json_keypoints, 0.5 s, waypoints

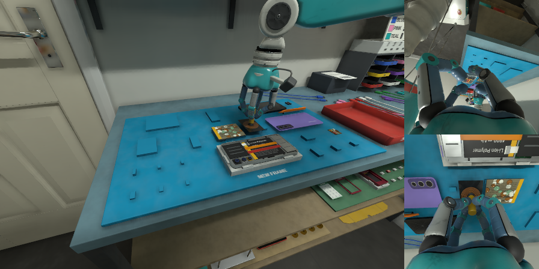R 435 -340 60, 0 4 -100, 83 55 3, 7, tips 0 -10 122, 10 0 122, 0 11 123, -10 0 122. L 356 123 159, -7 -41 -91, 63 68 -36, 6, tips 0 0 123, 19 0 91, 0 -19 91, -19 0 91. Base. Head -27 35. Camera 155 -40 261, 73 -37 -57, -45 -89 0
{"right": {"points": [434.9, -345.8, 179.5, 423.8, -347.9, 59.3, 446.4, -333.0, 60.0], "thumb": [0.0, -9.7, 122.1], "index": [10.2, 0.0, 122.2], "middle": [0.0, 10.8, 122.7], "ring": [-10.3, 0.0, 122.3]}, "left": {"points": [365.3, 172.2, 268.1, 364.5, 132.1, 154.3, 348.2, 114.4, 163.5], "thumb": [0.0, 0.3, 123.0], "index": [19.4, 0.0, 91.2], "middle": [0.0, -18.9, 91.2], "ring": [-19.4, 0.0, 91.2]}, "base": [0.0, 0.0, 0.000], "head": [-0.472, 0.611]}

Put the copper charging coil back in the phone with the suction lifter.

{"right": {"points": [423.1, -341.0, 196.6, 414.9, -341.1, 76.5, 431.6, -330.1, 77.0], "thumb": [0.0, 12.3, 106.1], "index": [-20.9, 0.0, 97.0], "middle": [0.0, -21.3, 96.7], "ring": [20.7, -2.0, 97.3]}, "left": {"points": [365.2, 172.1, 268.1, 364.4, 132.1, 154.3, 348.1, 114.4, 163.5], "thumb": [0.0, 0.1, 123.8], "index": [19.6, 0.0, 91.6], "middle": [0.0, -19.1, 91.8], "ring": [-19.6, 0.0, 91.6]}, "base": [0.0, -0.1, 0.000], "head": [-0.471, 0.612]}
